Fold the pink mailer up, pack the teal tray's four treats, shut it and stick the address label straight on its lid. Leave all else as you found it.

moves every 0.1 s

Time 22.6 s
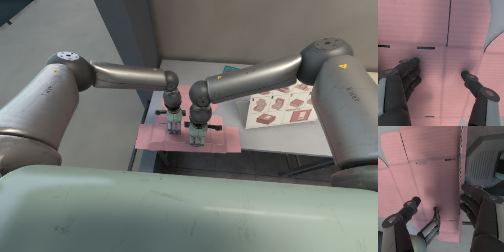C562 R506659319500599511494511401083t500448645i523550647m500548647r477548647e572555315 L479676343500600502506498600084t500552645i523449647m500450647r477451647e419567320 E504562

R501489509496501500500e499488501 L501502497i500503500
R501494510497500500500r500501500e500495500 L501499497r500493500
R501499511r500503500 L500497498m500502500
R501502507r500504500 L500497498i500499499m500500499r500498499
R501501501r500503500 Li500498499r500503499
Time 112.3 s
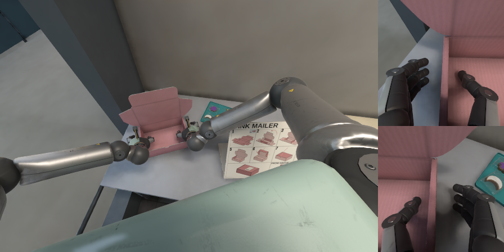C557 R494675354484569570594488533072t500447645i523535647m500537647r477535647e574580328 L431674338471569566595512530063t500546645i523465647m500465647r477465647e380587265 E483556

Rt500495500 Lt500507500i500492500
Rt500499500 Lt500503500r500495500
Rt500501500
Rt500502500 Lt500499500
Rt500503500 L502498499500500499500t500498500
Rt500504500 L503495499499500496500t500497500
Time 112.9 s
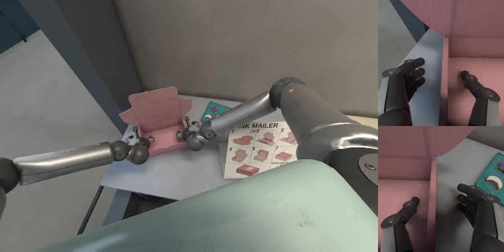C557 R494675354484569570594488533077t500446645i523541647m500541647r477541646e574580328 L431674338471570565595511530074t500550645i523459647m500459647r477459647e380588265 E483556

Rt500504500 L505488497496500492500t500496500
Rt500504500 L507479496493500489500e494512481
R499498499499501501500 L504473495491499489500t500496500e500510489
R497496500497501502500t500503500 L502471494490499493500e506505504
R496494501496502503500t500503500 L501471492489499496500t500497500e509493518
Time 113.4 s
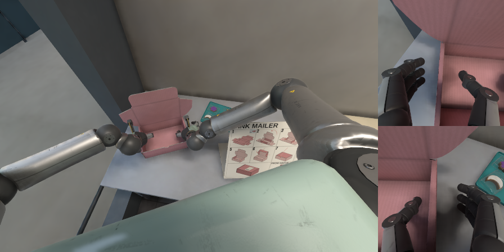C557 R494675355484570569594490533073t500450645i523541647m500541647r477541646e575581327 L434663336483582556596499530069t500546645i523459647m500459647r477459647e379592259 E483556

R495492501495502503500t500504500 L500471492489497496500e508481525
R493490502493502504500t500504500 L496474493490491495500e504471526
R492487501491502504500t500504500 L493478493491487493500e500463523
R496479497490501502500 L491483494493484493500t500499500e496463517
R500472493490501499500 L489487495494483493500e497470511
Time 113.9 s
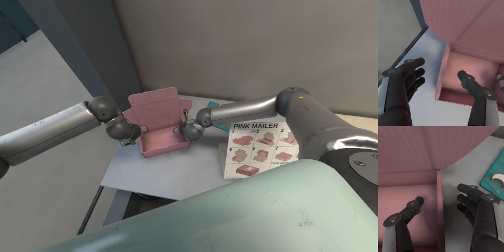C557 R490670355482577560595499530069t500455645i523541647m500541647r477541646e580586323 L432652332486590540590495543068t500544645i523459647m500459647r477459647e379577270 E483556

R503469492489501497500t500502500 L489490496494484493500e497478506
R506469492489500496500 L490491497495484493500e496482503
R514473496489501496500e495479511 L489492497496483493500e496483501
R521481501490502496500e504469511 L490493497496483493500e494482501
R528491506491502497500e514467507 L490493497496483493500e495482499
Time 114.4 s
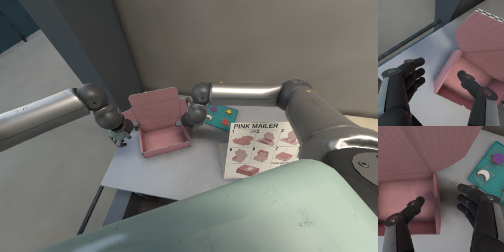C557 R495655352486588544596501529067t500456645i523541647m500541647r477541646e579579327 L426647331488595528571489569067t500544645i523459647m500459647r477459647e376566271 E483556

R532498510493502498500e521473501 L490493496496483493500e495483498
R533502511495502499500e524483495 L490493496496484493500e494483497
R532503510495502499500 L489493497496484494500e495485497
R532502510495502499500 L489492497497483493500e495485496
R531502511495502499500 L489493496497483493500e494484495
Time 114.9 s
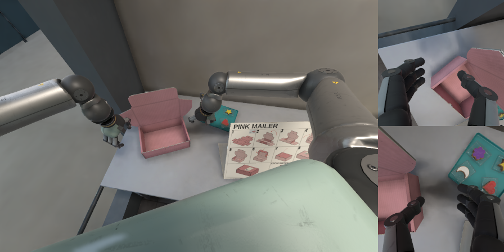C557 R513656358491594533597501525067t500457645i523541647m500541647r477541646e591570324 L420644329494598517541487590067t500544645i523459647m500459647r477459647e372557268 E483556

R532503511494502499500 L489493496496484493500e494485494
R532503511494502499500 L489493497496484493500e495486495
R532504511494503499500 L489493497496483493500e495487496
R532505510493503498500 L489494496496483493500e495489493
R531503511493503498500e502495499 L489492497497483493500e495487493
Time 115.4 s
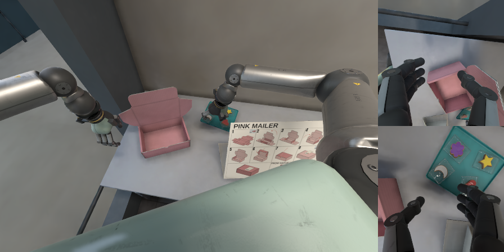C557 R530658364494597522598501520067t500457645i523541647m500541647r477541646e600567320 L414640327503599510510490599067t500544645i523459647m500459647r477459647e369550264 E483556

R531505511492503498500e502498499 L488494495496483493500e496490492
R529505510490504498500 L489493496496484493500e494493492
R527506509490504498500 L489493497496484493500e496494493
R525507509490504498500 L488494496496483493500e494494491
R522506508491504498500 L490494496497485494500e494497491
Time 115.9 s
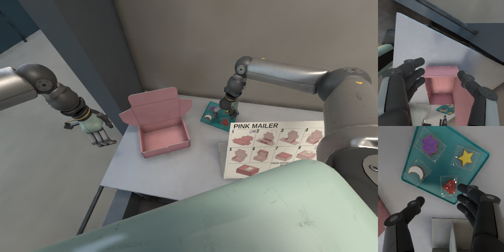C557 R546662370499600505599501513067t500457645i523541647m500541647r477541646e599566320 L408637326514599505477498597067t500544645i523459647m500459647r477459647e365545259 E483556

R511502505495503499500 L495496497
L499499498499498499500
hold
hold
hold
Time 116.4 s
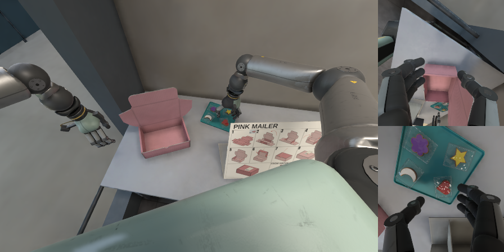C557 R549663371500600500599500510067t500457645i523541647m500541647r477541646e597567321 L407637325517598505470501595067t500544645i523459647m500459647r477459647e365545258 E483556

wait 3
R500498498 L499500497
hold
R500498498
hold
L500499499
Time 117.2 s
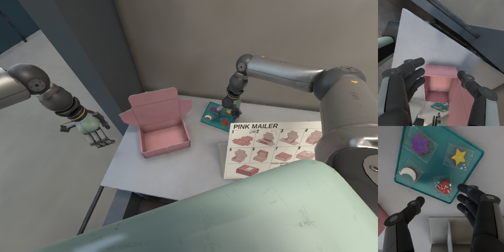C557 R549663371500600500599500510067t500457645i523541647m500541647r477541646e598566321 L407637325517598505470501596067t500544645i523459647m500459647r477459647e364545257 E483556

R500500499
R500510501500499500500
R501524504
R501531505500499500500
R501528504500499500500
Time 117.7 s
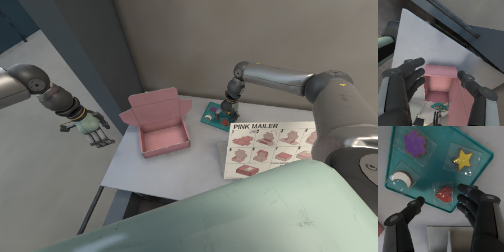C557 R549673373500600500599500512067t500457645i523541647m500541647r477541646e594570322 L407637325517598505470501596067t500544645i523459647m500459647r477459647e364545257 E483556

R501521502
R500516500
R500509498
hold
R500499499
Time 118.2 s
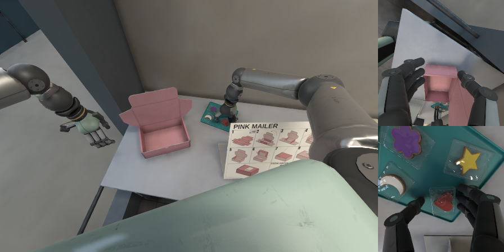C557 R550679373500600500599500512067t500457645i523541647m500541647r477541646e592574323 L407637325517598505470501596067t500544645i523459647m500459647r477459647e365545257 E483556

hold
Rt500501500i500499500m500499500r500499500
Rt500504500i500496500m500496500r500496500
R500500499501500499500t500505500i500495500m500495500r500495500
Rt500505500i500495500m500495500r500495500
R499500499t500505500i500495500m500495500r500495500
Rt500505500i500495500m500495500r500495500
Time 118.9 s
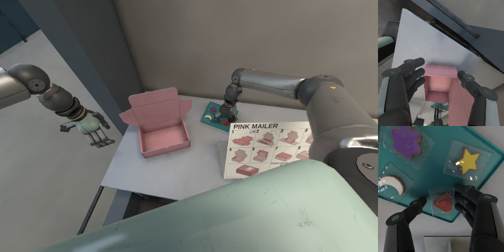C557 R550680374501600501599499512057t500462645i523535647m500536647r477536646e592574323 L407637325517598505470501596067t500544645i523459647m500459647r477459647e365545257 E483556

Rt500505500i500495500m500495500r500495500
Rt500505500i500495500m500495500r500495500
Rt500505500i500495500m500495500r500495500
Rt500500501i500495500m500495500r500495500
Rt500499500i500501500m500495500r500501500
Rt500503500i500499500m500499500r500499500
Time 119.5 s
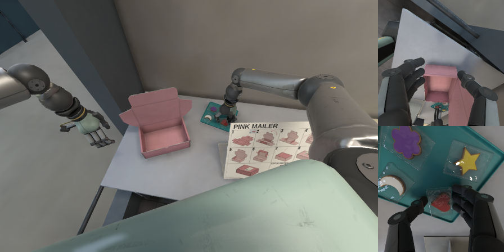C557 R550679374501600501599499512050t500463645i523531647m500530647r477532647e592574323 L407637325517598505470501596067t500544645i523459647m500459647r477459647e365545257 E483556

Rt500508499i500498500m500499500r500498500
Rt500511498i500495499m500497499r500496499
Rt500511498r500495499
R500499499i500494499m500495499r500494499
R500497499t500510498
R500487499
R500475498
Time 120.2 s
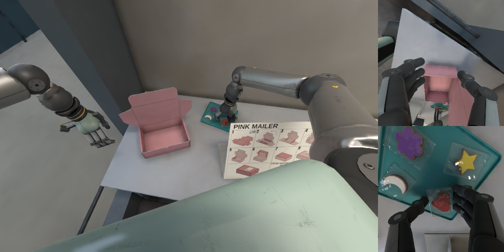C557 R550677374501600501599499512048t500465645i523530647m500531647r477531646e592573323 L407637325517598505470501596067t500544645i523459647m500459647r477459647e365545257 E483556

R495465496500502500500
R487459494500506500500e500480506
R474466490500511500500e492478510
R463480486500515500500e483482513
R457491484499517501500e476491514
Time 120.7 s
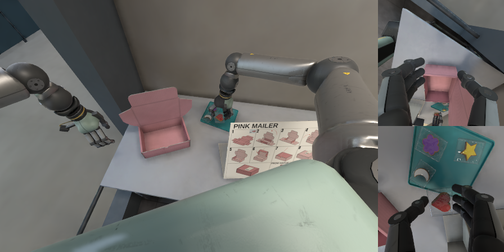C557 R537660369501600501600499494048t500466645i523530647m500531647r477531646e592562326 L407636325517598505470501596067t500544645i523459647m500459647r477459647e364545257 E483556

R456494484500518501500e473494514
R456495484500518501500e473496512
R456495484500519501500e471494512
R457495484500519501500e470495511
R457494484501518501500e467494511
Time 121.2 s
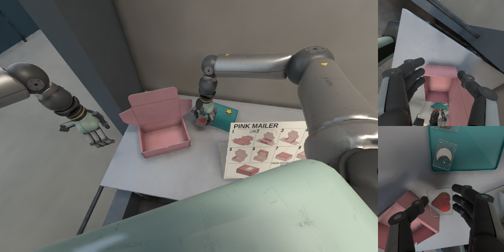C557 R513658361499600501592501460048t500466645i523530647m500531647r477531646e578559332 L407636325517598505470501596067t500544645i523459647m500459647r477459647e365545257 E483556

R457494484501518501500e467496509
R456495484500519501500e464495508
R457495484500519501500e462495507
R457494484501518501500e459496506
R457495484501518501500e458495504
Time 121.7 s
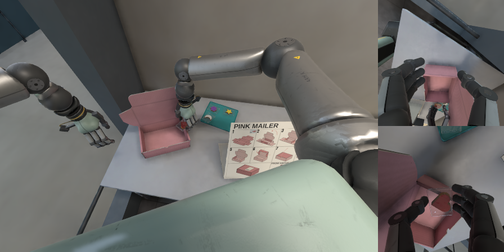C557 R489655352499600503573503432048t500466645i523530647m500531647r477531646e559556335 L407636325517598505470501596067t500544645i523459647m500459647r477459647e365545257 E483556

R457495484500519501500e459497501
R457494484500519501500e459500499
R457494484501519501500e457496497
R458495484501518501500e457497495
R457495484501518501500e456498492
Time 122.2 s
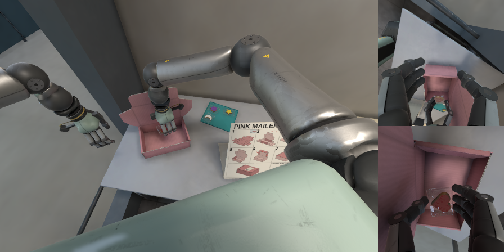C557 R468653345499600504548504412048t500466645i523530647m500531647r477531646e537554335 L407636325517598505470501596067t500544645i523459647m500459647r477459647e365545257 E483556

R462506486500516501500e459503490
R469519490500514501500e462511489
R481532494501509501500e472520490
R493540499e485528491
R499539502e492530492
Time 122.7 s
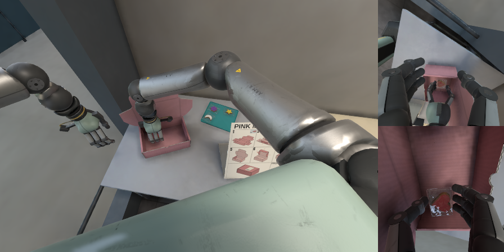C557 R454668341499600505529505404048t500466645i523530647m500531647r477531646e521561329 L407636325517598505470501596067t500544645i523459647m500459647r477459647e365545257 E483556

R502534501500500501500
R502526500
R501519499
R501510499
hold
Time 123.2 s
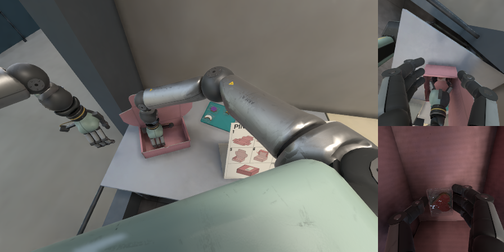C557 R454679341498600505529505404048t500466645i523530647m500531647r477531646e519570327 L407636325517598505470501596067t500544645i523459647m500459647r477459647e365545257 E483556

R501500500
hold
Rt500509498i500495499r500495499
Rt500504500i500498500m500498500r500498500
R502499499t500499500i500501500m500501500r500501500
hold
Ri500501500m500501500r500501500
Rt500499500i500501500m500501500r500501500
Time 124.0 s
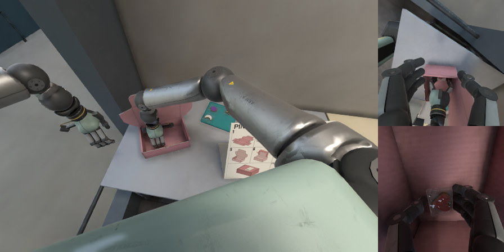C557 R454679341498600505529505404051t500463645i523531647m500532647r477532647e519570327 L407636325517598505470501596067t500544645i523459647m500459647r477459647e365545257 E483556

Rt500498500i500503500m500503500r500502500
Rt500497500i500504500m500504500r500504500
Ri500504500m500504500r500503500
Rt500499500i500504500
R502500500m500503500
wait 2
